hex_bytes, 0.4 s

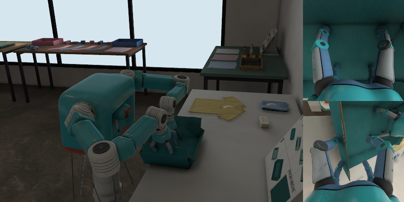R 31 666 1202, 16 86 48, 87 -35 35, 80, tips 0 -48 123, 46 0 123, 0 46 123, -47 0 123. L 59 769 1424, 0 100 0, -46 0 89, 126, tips 0 73 124, 73 0 123, 0 -73 123, -73 0 123. Base. Camera 781, -1 35 94, 100 4 0

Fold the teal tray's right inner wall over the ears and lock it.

6D06D77167678B27F360680080D80080080080080080080080080080080080080080080080011C800800800800800800800800800800800800800800800
